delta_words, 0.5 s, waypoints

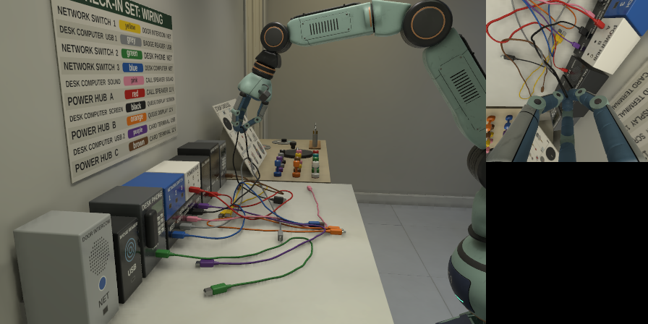R -9 143 1078, -39 92 11, -88 -40 25, 1, tips 0 -7 149, 7 5 148, -7 5 149. Base. Camera 381, 0 22 98, 100 1 0

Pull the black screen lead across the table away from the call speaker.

R right 2 up 16 near 8 tipaway 2 tipleft 7 open 2t500515492i485490490m517489488 B500500500
